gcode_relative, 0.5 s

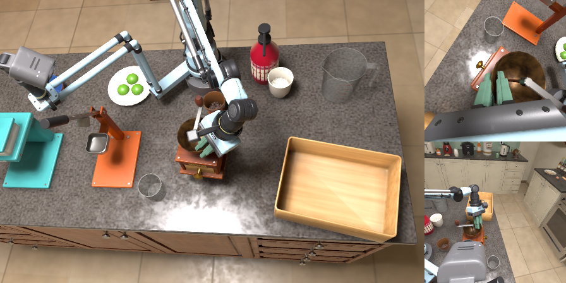R 290 -226 196, -33 -42 -85, -95 14 29, 12. Camera 650 -355 1019, -40 17 -90, 65 75 -14

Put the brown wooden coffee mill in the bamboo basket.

G91 G1 X56.9 Y46.9 Z41.1 A0.2 B-0.3 C19.6 S0.0
